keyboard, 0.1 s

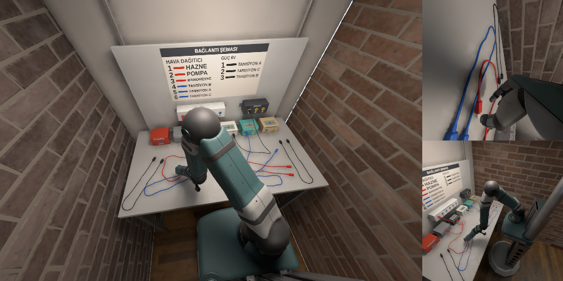R -157 773 425, 7 76 65, -99 0 10, 19, tips 15 23 124, 15 71 125, 6 43 74. Base. Head -7 50. Camera 811, 0 77 64, 100 0 0

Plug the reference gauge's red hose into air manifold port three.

> f6
